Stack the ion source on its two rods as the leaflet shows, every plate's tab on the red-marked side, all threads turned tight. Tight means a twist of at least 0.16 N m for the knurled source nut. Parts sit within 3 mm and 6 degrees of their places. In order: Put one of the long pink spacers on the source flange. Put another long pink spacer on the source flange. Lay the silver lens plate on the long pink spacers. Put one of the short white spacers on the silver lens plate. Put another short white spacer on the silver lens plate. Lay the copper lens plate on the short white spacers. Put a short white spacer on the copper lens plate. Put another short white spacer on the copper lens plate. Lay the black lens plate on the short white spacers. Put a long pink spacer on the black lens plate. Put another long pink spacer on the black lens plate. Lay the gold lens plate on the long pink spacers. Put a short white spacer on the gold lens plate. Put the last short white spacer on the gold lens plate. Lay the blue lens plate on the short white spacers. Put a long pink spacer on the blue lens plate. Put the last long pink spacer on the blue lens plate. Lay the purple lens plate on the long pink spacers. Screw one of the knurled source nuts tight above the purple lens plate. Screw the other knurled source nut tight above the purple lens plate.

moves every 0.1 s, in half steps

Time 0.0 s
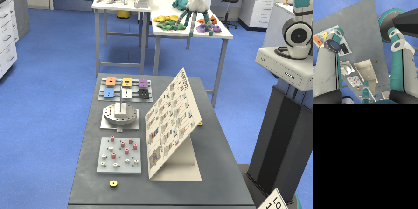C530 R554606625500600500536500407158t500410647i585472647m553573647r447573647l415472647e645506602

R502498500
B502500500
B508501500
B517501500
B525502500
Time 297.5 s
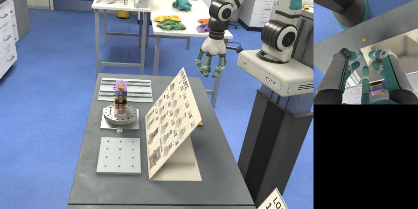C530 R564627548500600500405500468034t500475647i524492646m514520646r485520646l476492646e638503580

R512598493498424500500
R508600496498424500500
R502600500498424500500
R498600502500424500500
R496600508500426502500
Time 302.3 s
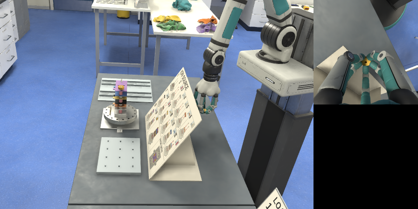C530 R566670549499600500509500400020t500483647i517494646m510515647r489515647l483494646e599515564

R505388488500474500500
R499388490500472498500
R487388491500470498500
R476390495500470498500
R466394498500472498500
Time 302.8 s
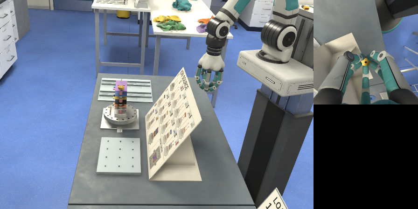C530 R563640547500600500534500406020t500483647i517494646m510515647r489515647l483494646e626504575

R456398499500472500500m491486491r509487492l513506492
R442404502500470500500
R431412508500470498500
R419424513500472498500
R411436515500472500500
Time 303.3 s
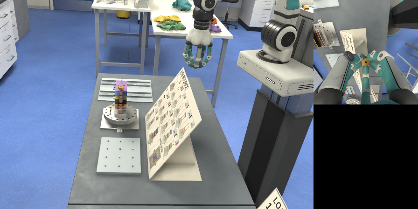C530 R546617548500600500558500419020t500483647i517494646m511515647r489515647l483494646e630504577

R403448518500472500500
R399460520500472500500
R394474524500472500500
R392486526500470502500
R392498526500470502500
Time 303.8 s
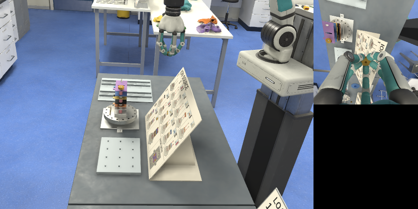C530 R517609553501600500578499438020t500483647i517494646m511515647r489515647l483494646e611508574

R394508526500472502500
R394520526500472502500
R398528526500472502500
R402538526500472502500
R406550524500472502500
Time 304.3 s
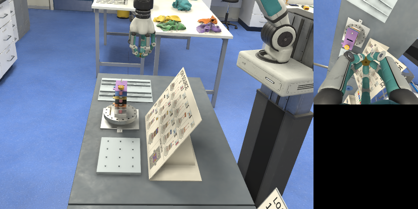C530 R489617559501600500592499460020t500483647i517494646m511515647r489515647l483494646e587521573

R414562523500472502500
R425572521500474504500
R441582516500480504500
R459586512500486502500
R480572505500492502500
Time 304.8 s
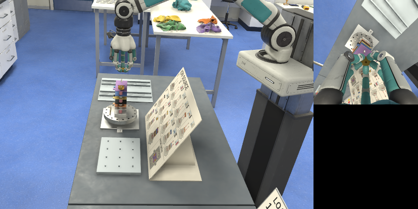C530 R472638563501600500598499479020t500483647i517494646m511515647r489515647l483494646e568539573

R494550502
R502524500
R502510500m492485491l513507492
hold
hold
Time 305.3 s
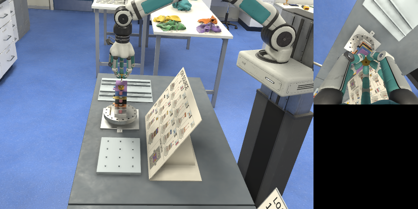C530 R472643563500600500598500479020t500483647i517494646m511515647r490515647l483495646e566542573

hold
hold
R502500500
R502502498i488505493m490486491r508486492l513506492
R502504498
R502506500
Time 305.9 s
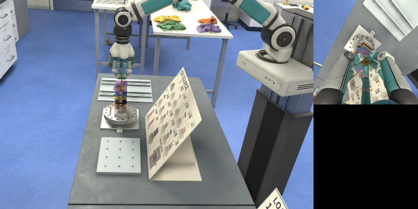C530 R472644563500600500598500479020t500483647i517494646m511515647r490515647l483495646e566543573

R504506500
R502506500
R502506502
R502506502
R502506502
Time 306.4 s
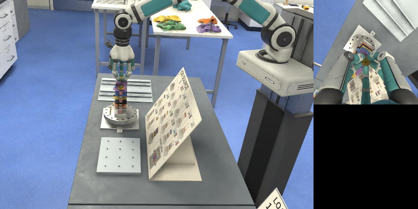C530 R472647563500600500598500479020t500483647i517494646m511515647r489515647l483495646e565543573

R502506500
R502506500m490486491l513505492
hold
hold
R502504502500542500500
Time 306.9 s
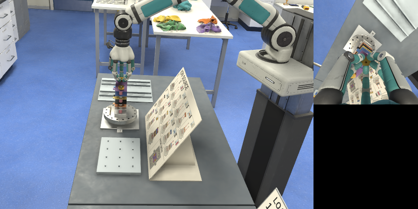C530 R472647563500600500598500479020t500483647i517495646m511515647r489516647l483495646e565544573

R502504502500586500500
R502502500500604500500
R502502500500606500500
R502504500500606500500
R502504500500606500500t500512494r507485492l512505493
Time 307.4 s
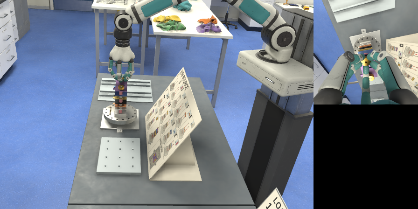C530 R472647563500600500537500407020t500483647i518494646m511515647r490515647l483495646e565544573

R502502500500608500500
R502502500500608500500
R502502500500606500500
R502502500500606500500
R502502500500606500500
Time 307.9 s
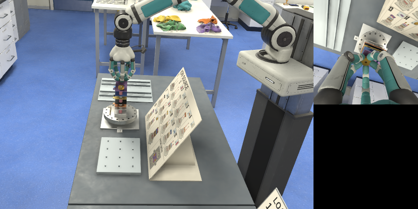C530 R472647563500600500443500418020t500483647i518494646m511515647r489515647l483495646e565544573

R502502500500606500500
R502502500500606500500
R502502502500606500500
R502502502500606502500
R500502502500606502500
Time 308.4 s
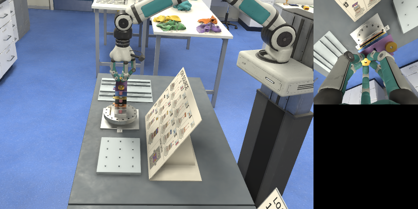C530 R472647563500600501400500500020t500483647i518494646m511515647r489515647l483494646e565544573

R500502502498606500500
R500502502498606500500
R502502502500606500500
R502502502500606500500
R502502502500608500500
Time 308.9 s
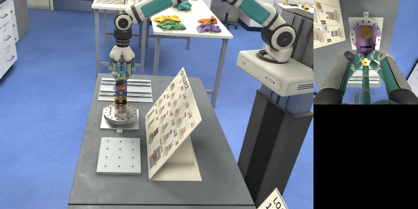C530 R472647563500600500444500583020t500482647i517494646m510515646r489515647l483494646e565544573

R502502502500608500500
R502502502500606500500
R502502502500606500500
R502502502500606500500
R502502502500606500500
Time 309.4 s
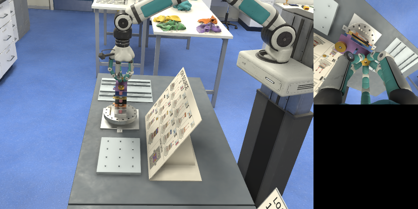C530 R472647563500600500537500593020t500483647i517494646m510515647r489515647l483494646e565544573

R502502502500606500500
R502502502500606500500
R502502502500606500500
R502502502500580500500
R502502502500538500500
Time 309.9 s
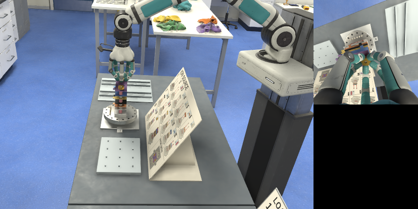C530 R472647563500600500594500535020t500483647i517495645m510515647r489515647l483494646e565544573

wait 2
R502504502t500509495i491503495m493491494r506490494l509504495
R502508502t500503499i497501499m498497499r502497499l503501499
R502508500500502500500t500499500i501500500m501500500r500501500l499500500
R504508500500494500500m501500500
R504508502500458500500t500499500i501500500r499500500l499500500
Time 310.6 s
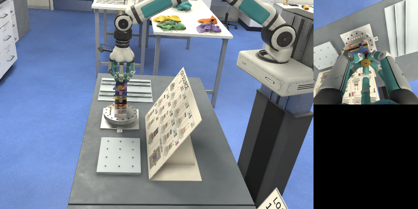C530 R472648563500600500592500539024t500481647i519494646m512516647r488517647l481494646e565544573

R502502502500418500500t500499500i501500500m500500499r499500500l499500500
R502498502500398500500t500497500i503499500m502502500r498502500l497499500
R504498502500394500500t500494499i505498500m503504499r497504499l494498499
R504498500500394500500r498504499l495498500
R502498500500394500500t500497500i502499501m502502500r499502500
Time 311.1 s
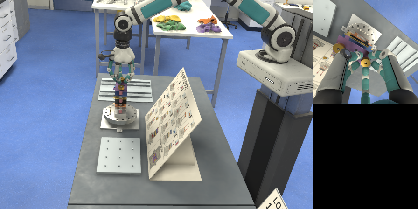C530 R472649563500600500523500597033t500475647i523493646m514520646r485520646l476492646e565544573

R502498500500394500500r500501500l500500501
R502498502500394500500t500501500
R502498502500394500500
R502498502500394500500
R502498500500394500500
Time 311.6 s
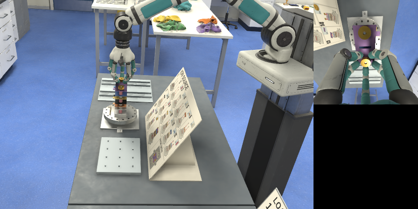C530 R472649563500600500432500573033t500476647i523493647m515520647r485520647l476492647e565544573

R502498500500394500500
R502498500500394500500
R502498502500394500500
R502498502500394500500
R502498502500394500500
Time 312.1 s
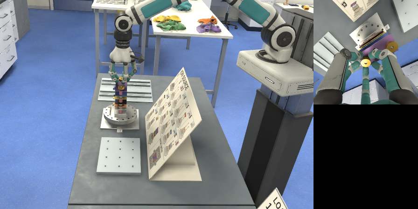C530 R472649563500600500401500483033t500476647i523493647m515520647r486520647l476492647e565544573

R502498500500394500500
R502498500500394500500
R502498500500392500500
R502498502500394500500
R502498502500394500500
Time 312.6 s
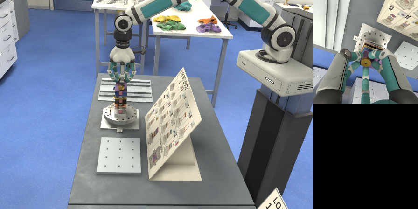C530 R472649563500600500451500413033t500476647i523493647m515520647r486520647l476492647e565544573

R502498500500394500500
R502498500500394500500
R502498500500394500500
R502498502500394500500
R502498502500394500500
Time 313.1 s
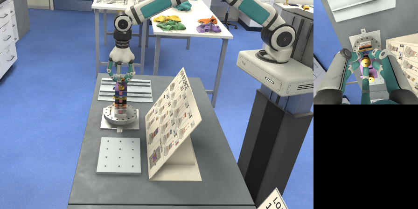C530 R472649563500600500555500416033t500476647i523493647m515520647r486520647l476492647e565544573

R502498502500394500500
R502498500500394502500
R504498500500394502500i499500500
R504498500500422500500t500504500i496501500m497497500r502497500l504501500
R502498502500464500500t500505500i495502500m497496500r503496500l505502500
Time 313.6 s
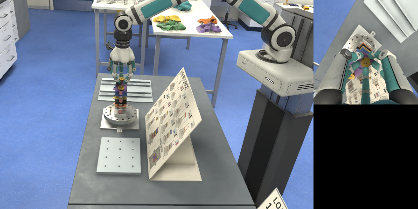C530 R472649563500600500599500485030t500478647i521493647m514519647r486519647l478493647e565544573

Rt500505500i495502500m497496500
Rt500505500i495502500m497495500r503496500l505502500
R502498500500530500500t500505500i494502500m497496500r503496500l505502500
R502498500500572500500t500501499i498501499m499499499r501499499l502501499
R502500500500598500500t500505497i492503496m495494496r504493496l507502496
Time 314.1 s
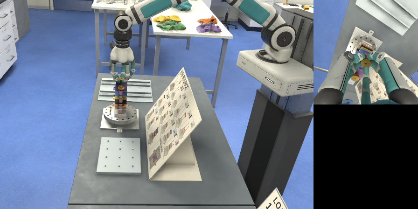C530 R472648563500600500593500462023t500482648i518494648m512516648r489517648l481495648e565544573

R502500500500604500500t500509494i487505491m491489492r507488492l512503492
R502498500500606500500t500511494i484506490m490487491r509486491l515504491
R502498500500606500500
R502496500500606500500r508487492
R502496500500606500500
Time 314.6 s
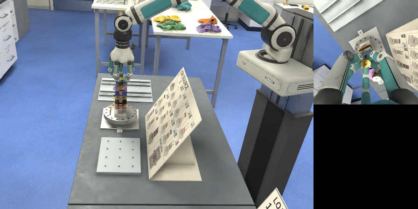C530 R472649563500600500511500401020t500483646i517494647m511515646r490516646l483494646e565544573

R502496500500606502500
R502496500500606502500
R500496500500606500500
R500496500500606500500
R500496502500606500500
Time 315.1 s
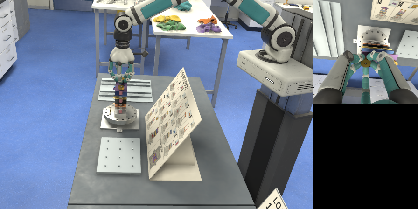C530 R472649563500600500423500436020t500482646i517494647m511515646r490515646l483494646e565544573

R500496502500606500500
R500496502500606500500
R502496502500606502500
R502496502500606502500
R500496502500606500500
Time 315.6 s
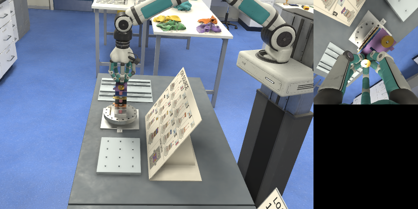C530 R472649563500600500404500529020t500482646i517494647m511515646r490515646l483494646e565544573

R500496502500606500500r507487492l513505493
R502496502500606500500
R502496502500606502500
R502496502500606502500
R502496502500606500500
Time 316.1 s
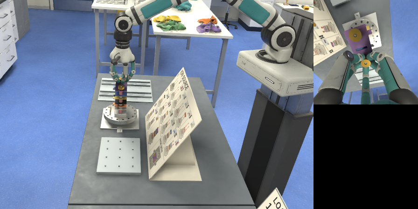C530 R472649563500600500471500596020t500482646i517494647m511515646r489515646l483494646e565544573

R502496502500606500500
R502496502500606500500
R502496502500606500500
R502496502500606500500
R504496502500606500500
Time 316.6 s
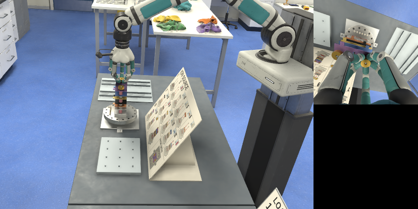C530 R472649563500600500564500577020t500482646i517494646m511515646r489515646l482494646e564545573

R504496502500606502500
R502496502500594500500
R502496500500554500500
hold
hold
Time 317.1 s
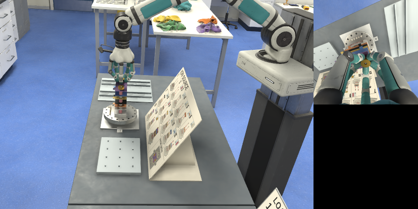C530 R472649563500600500594500534020t500483646i517494646m511515646r489515646l483494646e565544573

R502496500500500500500
hold
Rt500506497i490505495m494492495r505491495l509503495
Rt500502499i498501499m499498499r501498499l502501499
Rt500499500i501500500m500501500r500501500l499500500
R504496502500502500500
R504496502500488500500t500499500m500500499r499500500l499500500
R502498502500448500500i500500499m500501499r499500499
R502498500500412500500t500497499i503499499m503503499r497503499l497499499
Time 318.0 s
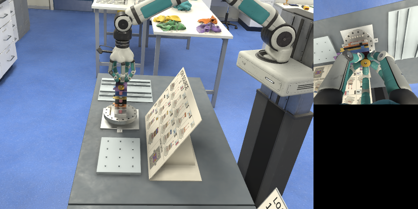C530 R472649563500600500583500556025t500480647i519494647m511517646r487517646l480493647e565544573

R502498500500396500500t500496499i504498500m503504500r498503500l496499499
R502498500500394500500m502502500
R502498502500394500500t500498500l498499500
R504498502500394500500t500499501m500500501
R504498502500394500500i501500500l500500501
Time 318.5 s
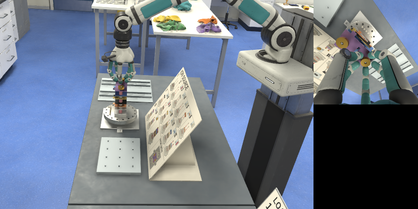C530 R472649563500600500499500600032t500476646i522492647m514520646r486519646l477492646e565544573

R502498500500394500500
R502498500500394500500
R502498500500394500500
R502498502500394500500
R502498502500394500500
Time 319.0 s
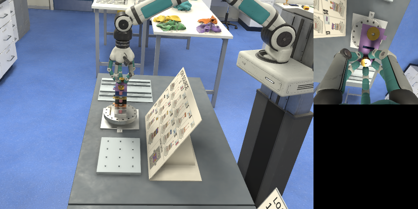C530 R472649563500600500416500554032t500476647i523492647m514519647r486519646l477492647e565544573

R502498502500394500500
R502498500500394500500
R502498500500394500500
R502498500500394500500
R502498502500394500500
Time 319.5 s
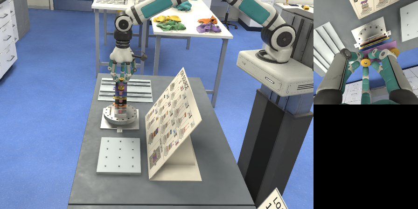C530 R472649563500600500408500460032t500476647i523492647m514519647r486519646l477492647e565544573

R502498502500394500500
R502498502500394500500
R502498500500394500500
R502498500500394500500
R502498500500394500500
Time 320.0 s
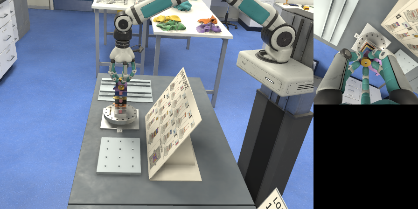C530 R472649563500600500473500404032t500476647i523492647m514519647r486519646l477492647e565544573

R502498502500394500500
R502498502500394500500
R502498502500394500500
R502498500500394500500
R502498500500394502500
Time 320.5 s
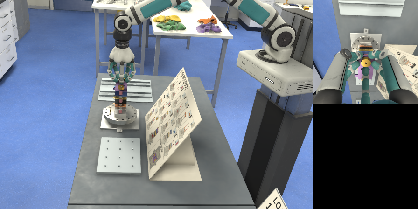C530 R472649563500600500573500431032t500476647i523492647m514519647r486519646l477492647e564545573

R504498500500394502500
R504498502500396500500t500501500i499500500m499498500r501499500l502501500
R502498502500430500500t500505500i496502500m497496500r503497500l505502500
R502498500500472500500t500505500i495502500m497495500r503496500l505502500
R502498500t500505500i495502500m497495500r503496500l506502500
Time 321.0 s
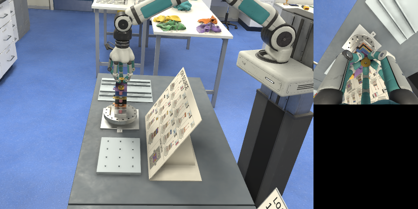C530 R472649563500600500599500486026t500479647i520494647m512517647r488517647l480494647e565544573

R502498500500504500500t500505500i495502500m496495500r503496500l506502500
R502498502500538500500t500501500i499500500m499499499r501498500l501500499
R502500502500578500500t500504498i494502497m495494496r503495497l507502496
R502500502500600500500t500508495i488504493m492489492r506490493l512504492
R502498502500606500500t500511493i484506490m489486490r509486490l517505490
